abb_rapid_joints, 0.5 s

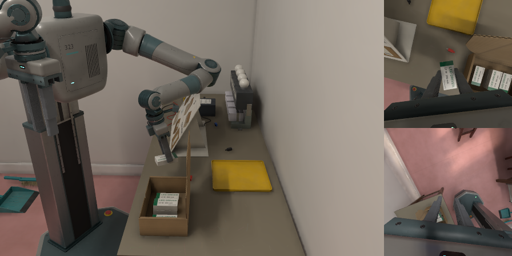R joints 107 71 -80 116 107 -110 -42, 465 -423 478, 0 0 -100, -100 0 0, 40. L joints 69 26 -100 128 -123 99 -22, 424 110 124, 14 17 -97, 80 -59 1, 41. Torso joints 765. Base. Camera 1137 -848 817, -48 77 -43, 85 53 0
T_ROB_R: MoveAbsJ [106.7,71.2,-80.3,116.4,106.5,-110.0,-41.6], vmax, fine, tool0;
T_ROB_R: g_MoveTo 39.8;
T_ROB_L: MoveAbsJ [68.5,26.0,-100.1,128.0,-123.0,98.8,-22.2], vmax, fine, tool0;
T_ROB_L: g_MoveTo 41.4;
Set_torso [765.3];
Set_base [0.0,0.0,0.0];

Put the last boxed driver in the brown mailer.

T_ROB_R: MoveAbsJ [106.7,71.2,-80.3,116.6,106.6,-110.0,-41.4], vmax, fine, tool0;
T_ROB_L: MoveAbsJ [72.4,11.3,-100.6,111.8,-120.2,92.1,-45.9], vmax, fine, tool0;
T_ROB_L: g_MoveTo 31.4;
Set_base [-0.1,0.0,0.0];
